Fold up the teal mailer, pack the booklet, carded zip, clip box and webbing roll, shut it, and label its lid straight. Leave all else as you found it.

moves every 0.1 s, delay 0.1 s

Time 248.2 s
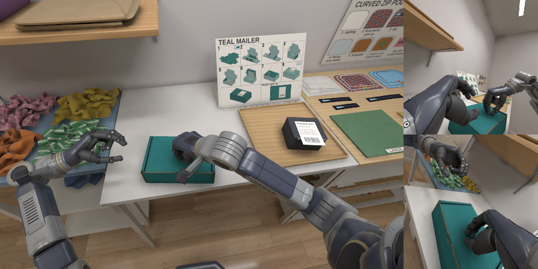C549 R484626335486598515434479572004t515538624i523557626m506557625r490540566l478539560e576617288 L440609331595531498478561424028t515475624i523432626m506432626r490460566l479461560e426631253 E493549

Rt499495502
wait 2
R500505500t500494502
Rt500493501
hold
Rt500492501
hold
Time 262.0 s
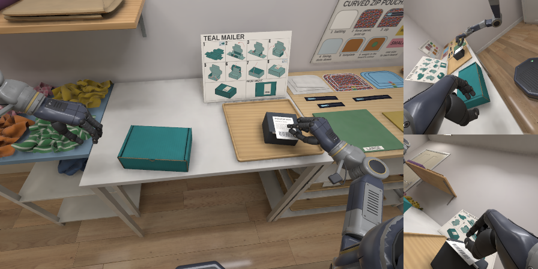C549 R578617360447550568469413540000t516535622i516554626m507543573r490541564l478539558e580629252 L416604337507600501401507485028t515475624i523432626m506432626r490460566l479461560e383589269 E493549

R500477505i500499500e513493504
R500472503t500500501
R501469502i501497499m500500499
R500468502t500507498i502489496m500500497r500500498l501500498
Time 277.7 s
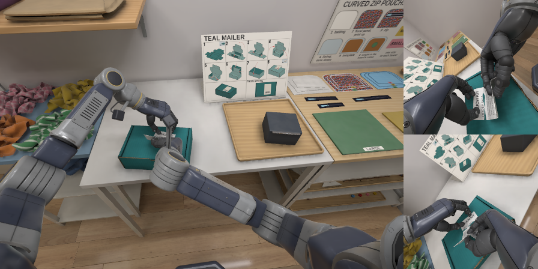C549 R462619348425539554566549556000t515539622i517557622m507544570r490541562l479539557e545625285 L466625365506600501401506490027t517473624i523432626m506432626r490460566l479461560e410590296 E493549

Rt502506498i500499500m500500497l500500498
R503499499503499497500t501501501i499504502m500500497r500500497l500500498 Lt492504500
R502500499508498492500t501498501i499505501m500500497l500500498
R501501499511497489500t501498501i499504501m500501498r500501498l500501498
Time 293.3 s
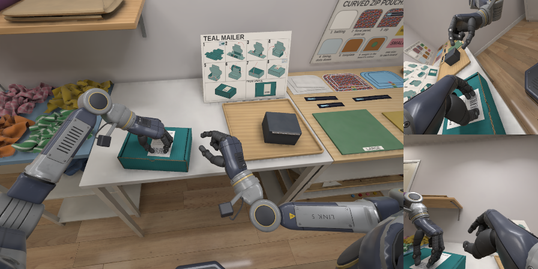C549 R501604333432535565514420558010t515529624i515565625m507544574r490540566l479539560e608595279 L463626344507600501401507489028t515475625i523432626m506432626r490460566l479461560e399601280 E493549

Lt502505501
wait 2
R519490494t500495500i500505500 L494492497t503510500i500495500m500496500
R535482489t500486500i500513500 L486479497500501499500t503520500i500487500m500487500
R525486490t500479500i499521500 L472473497t500519499i500482500m500482500e486486498
R508495495 L460476496500500500500t498510499e483485494
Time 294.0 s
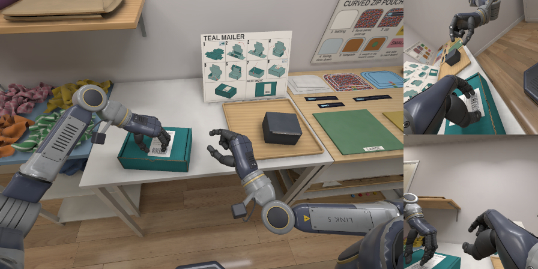C549 R509600331433535565514420558018t515524625i515570626m507544574r490540566l479539560e614586273 L460622343507600501401507490043t518485625i523426626m506427626r490460566l479461560e398600280 E493549

Ri500509500 L453479498t498502500e484486492
L452480498t498498500
L453479497
L454478497
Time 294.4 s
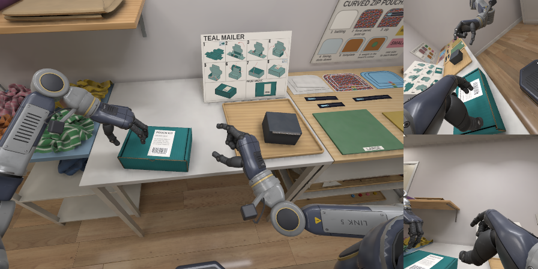C549 R511599330432535565514420558043t515507624i515587626m507544574r490540566l479539560e616584272 L441612343507600501401507490066t516494624i523413626m506413626r490460566l479461560e391593277 E493549

L455479497e487480496
L458481497
L474488498
R500500499 L492496499
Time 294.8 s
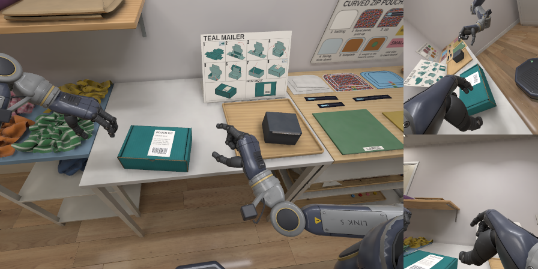C549 R511599330432535565514420558043t515507624i515587626m507544574r490540566l479539560e616584272 L420603342507600501401507490065t515493624i523413626m506413626r490460566l479461560e385586275 E493549

hold
hold
hold
hold
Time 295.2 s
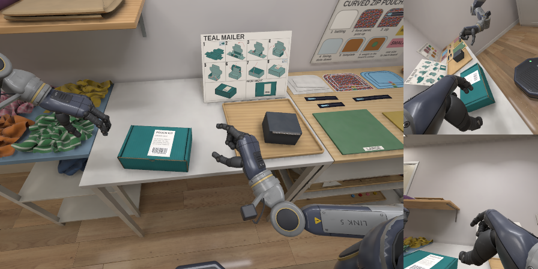C549 R510599330432535565514420558043t515507624i515587626m507544574r490540566l479539560e616584272 L418602342507600501401507490065t515493624i523413626m506413626r490460566l479461560e385585275 E493549

hold
hold
hold
hold
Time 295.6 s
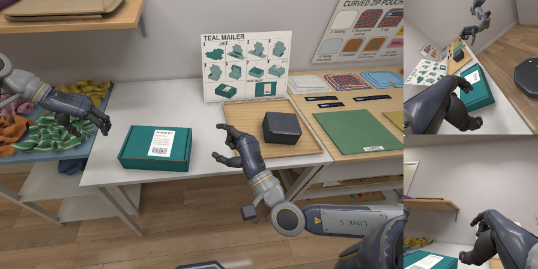C549 R510599330432535565514420558043t515507624i515587626m507544574r490540566l479539560e616584272 L418602342507600501401507490065t515493624i523413626m506413626r490460566l479461560e385585275 E493549

hold
hold
hold
hold
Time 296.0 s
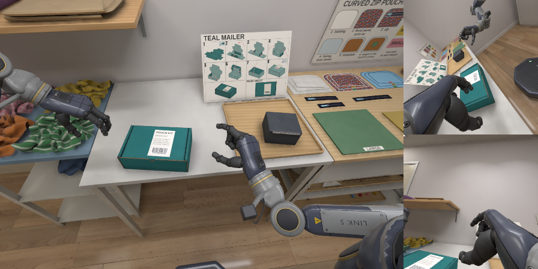C549 R510599330432535565514420558043t515507624i515587626m507544574r490540566l479539560e616584272 L418602342507600501401507490065t515493624i523413626m506413626r490460566l479461560e385585275 E493549

done
